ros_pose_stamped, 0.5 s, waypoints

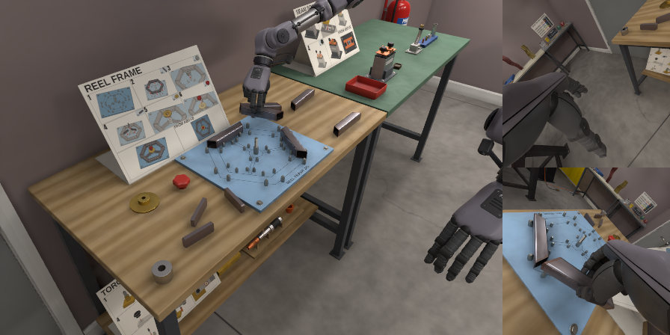R 347 -441 939, 1 -1 -100, 79 61 0, 24, tips 15 27 124, 22 66 125, 5 66 125, -12 42 56, -28 39 51. L 416 312 1035, 0 0 -100, -100 0 0, 96, tips 15 12 123, 26 -105 124, 5 -106 125, -16 -106 122, -40 -102 103. Base. Camera 951 479 1546, -42 -67 -62, -85 52 1
right_pose: {position: {x: 0.3472, y: -0.4406, z: 0.9387}, orientation: {x: 0.441, y: 0.897, z: -0.003, w: 0.004}}
right_gripper: {position: 0.0236}
right_thumb: {thumb_x: 0.0146, thumb_y: 0.0271, thumb_z: 0.1243}
right_index: {index_x: 0.0221, index_y: 0.0658, index_z: 0.1253}
right_middle: {middle_x: 0.0050, middle_y: 0.0658, middle_z: 0.1253}
right_ring: {ring_x: -0.0117, ring_y: 0.0421, ring_z: 0.0564}
right_little: {little_x: -0.0275, little_y: 0.0392, little_z: 0.0510}
left_pose: {position: {x: 0.4159, y: 0.3122, z: 1.0348}, orientation: {x: -0.707, y: 0.707, z: 0.000, w: 0.000}}
left_gripper: {position: 0.0960}
left_thumb: {thumb_x: 0.0150, thumb_y: 0.0120, thumb_z: 0.1231}
left_index: {index_x: 0.0259, index_y: -0.1054, index_z: 0.1244}
left_middle: {middle_x: 0.0050, middle_y: -0.1062, middle_z: 0.1253}
left_ring: {ring_x: -0.0161, ring_y: -0.1063, ring_z: 0.1217}
left_little: {little_x: -0.0397, little_y: -0.1020, little_z: 0.1032}
base: {forward: 0.0000, left: 0.0000, turn_left: 0.000}

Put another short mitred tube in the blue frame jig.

right_pose: {position: {x: 0.3562, y: -0.4094, z: 0.9302}, orientation: {x: 0.360, y: 0.933, z: -0.002, w: 0.003}}
right_gripper: {position: 0.0090}
right_thumb: {thumb_x: 0.0193, thumb_y: 0.0631, thumb_z: 0.1086}
right_index: {index_x: 0.0207, index_y: 0.0465, index_z: 0.1184}
right_middle: {middle_x: 0.0050, middle_y: 0.0477, middle_z: 0.1173}
right_ring: {ring_x: -0.0115, ring_y: 0.0417, ring_z: 0.0567}
right_little: {little_x: -0.0272, little_y: 0.0389, little_z: 0.0517}
left_pose: {position: {x: 0.4159, y: 0.3123, z: 1.0348}, orientation: {x: -0.707, y: 0.707, z: 0.000, w: 0.000}}
base: {forward: 0.0001, left: 0.0002, turn_left: 0.000}
